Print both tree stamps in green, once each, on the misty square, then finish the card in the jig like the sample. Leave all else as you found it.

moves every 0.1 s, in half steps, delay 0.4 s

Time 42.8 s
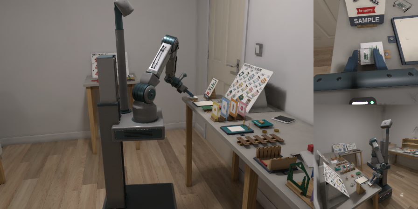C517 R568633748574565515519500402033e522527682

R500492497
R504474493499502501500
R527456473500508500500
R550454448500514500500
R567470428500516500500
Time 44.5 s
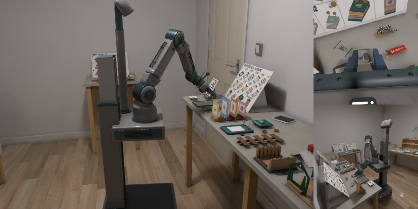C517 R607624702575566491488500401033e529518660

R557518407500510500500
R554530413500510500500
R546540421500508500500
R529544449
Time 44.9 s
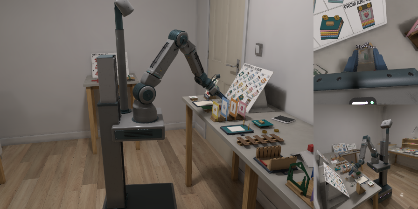C517 R622626678573566483478500403033e535519652

R513540476
R504528493
R501512499
R500504500
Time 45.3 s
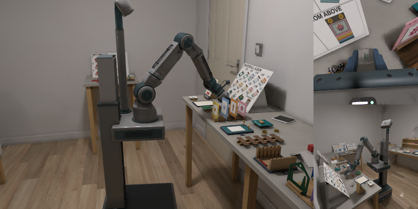C517 R631633663572566479472500404033e542523648

R499502501500500500517
hold
hold
hold
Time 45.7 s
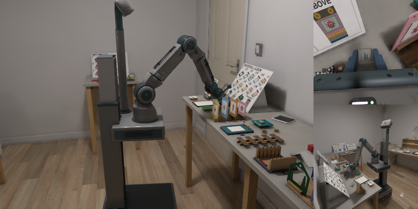C517 R632638661572566479472500404033e546527647

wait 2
R501484499
R496468501
R477454514500498500500
R457446528501494501537
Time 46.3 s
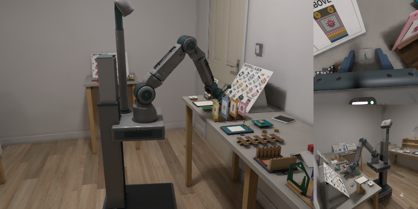C517 R632638661572566479472500404050e546527648

R440444533500490503500
R428450532501486504500
R416466529501480507500
R409482522501474510500
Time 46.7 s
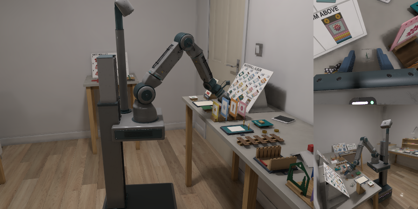C517 R628629664573566481474500403062e539520647

R404502516500470511500
R405518512500470511500
R408530515500470511500
R415532516500472511500
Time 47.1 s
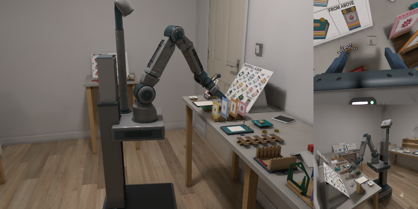C517 R610621671571570492489500401087e524510643

R433530515499476510500
R456524512499484507500
R479514507501492504500
hold
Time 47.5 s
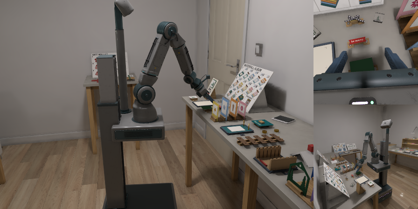C517 R590626674566575508511500401087e516506640

hold
R500500500
R501502501
R508516503
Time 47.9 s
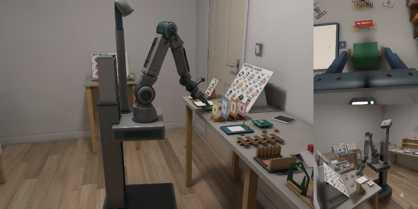C517 R584629676562577513519501402087e517506639

R514528506499502499500
R513524504
R504512501
R499504499500500500500
hold
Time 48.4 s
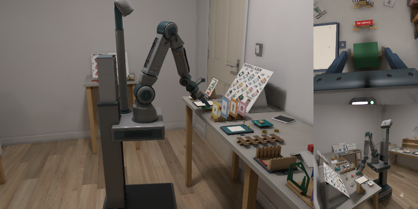C517 R584631676562577513519501402087e519507639

R500500500500500500477
hold
hold
hold
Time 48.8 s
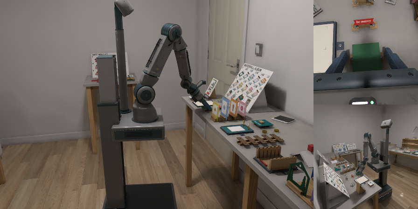C517 R586634676563577512518500402087e523509641

hold
R500500500500500500497
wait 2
R500486500
R500470503
